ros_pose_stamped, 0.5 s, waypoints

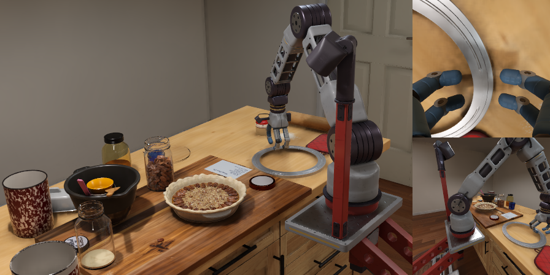R 733 -258 18, 1 0 -100, 81 -58 1, 46, tips 19 -31 131, 18 31 131, -18 31 130, -18 -31 130. Base. Camera -502 1414 890, 65 -67 -37, -73 -68 -5
pose: {position: {x: 0.7333, y: -0.2578, z: 0.0177}, orientation: {x: 0.890, y: 0.456, z: 0.003, w: 0.003}}
gripper: {position: 0.0456}
thumb: {thumb_x: 0.0185, thumb_y: -0.0307, thumb_z: 0.1305}
index: {index_x: 0.0184, index_y: 0.0309, index_z: 0.1307}
middle: {middle_x: -0.0184, middle_y: 0.0307, middle_z: 0.1304}
ring: {ring_x: -0.0184, ring_y: -0.0306, ring_z: 0.1304}
base: {forward: 0.0000, left: 0.0000, turn_left: 0.000}

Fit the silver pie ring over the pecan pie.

pose: {position: {x: 0.7334, y: -0.2575, z: 0.0065}, orientation: {x: 0.890, y: 0.456, z: 0.003, w: 0.004}}
gripper: {position: 0.0430}
thumb: {thumb_x: 0.0185, thumb_y: -0.0277, thumb_z: 0.1305}
index: {index_x: 0.0184, index_y: 0.0289, index_z: 0.1307}
middle: {middle_x: -0.0184, middle_y: 0.0287, middle_z: 0.1304}
ring: {ring_x: -0.0184, ring_y: -0.0286, ring_z: 0.1304}
